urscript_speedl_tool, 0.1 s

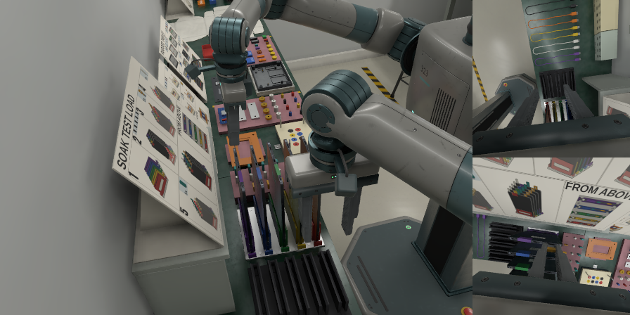R -70 574 740, -8 100 -1, -14 0 99, 20. L 99 539 413, 0 100 0, -99 0 -14, 60. Camera 893, -7 65 75, 99 11 0

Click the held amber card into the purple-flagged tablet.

speedl(in_tool([0.004, 0.009, 0.000, 0.00, 0.00, 0.00]), a=5) # right
rq_move(254) # right
speedl(in_tool([-0.008, 0.003, -0.009, 0.00, 0.00, 0.00]), a=5) # left
rq_move(135) # left
